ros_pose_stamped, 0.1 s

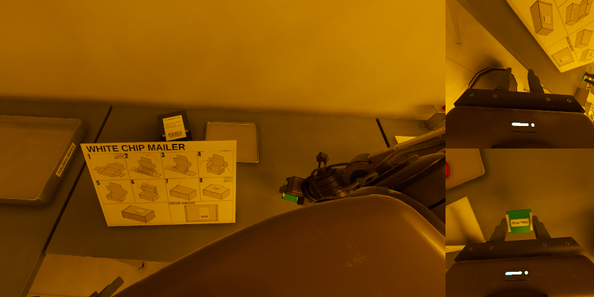R 248 -358 82, 34 -1 -94, -61 -76 -21, 53. L 259 208 88, 42 -52 -74, 0 -82 57, 35. Base. Camera 114 -34 748, 49 -26 -83, -47 -88 0
right_pose: {position: {x: 0.2482, y: -0.3581, z: 0.0819}, orientation: {x: -0.924, y: 0.341, z: -0.162, w: 0.056}}
right_gripper: {position: 0.0528}
left_pose: {position: {x: 0.2587, y: 0.2077, z: 0.0878}, orientation: {x: 0.932, y: 0.064, z: 0.207, w: 0.292}}
left_gripper: {position: 0.0350}
base: {forward: 0.0000, left: 0.0000, turn_left: 0.000}

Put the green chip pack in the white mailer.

right_pose: {position: {x: 0.1908, y: -0.3697, z: 0.0983}, orientation: {x: -0.916, y: 0.353, z: -0.182, w: 0.054}}
right_gripper: {position: 0.0491}
left_pose: {position: {x: 0.2587, y: 0.2077, z: 0.0879}, orientation: {x: 0.932, y: 0.064, z: 0.207, w: 0.291}}
base: {forward: -0.0001, left: -0.0002, turn_left: 0.000}
